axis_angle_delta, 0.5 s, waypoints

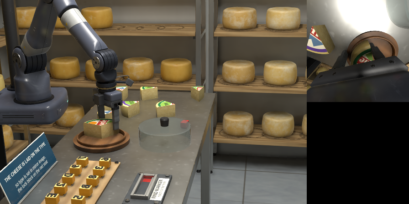R 422 -325 43, 1 -1 -100, 70 -71 1, 69. Base. Camera 707 -1968 655, -7 95 -31, 100 7 -3

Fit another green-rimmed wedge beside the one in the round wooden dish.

position: 1.1 4.9 4.6; rotation: 0.00 0.00 1.00 15.4; gripper: 6.0
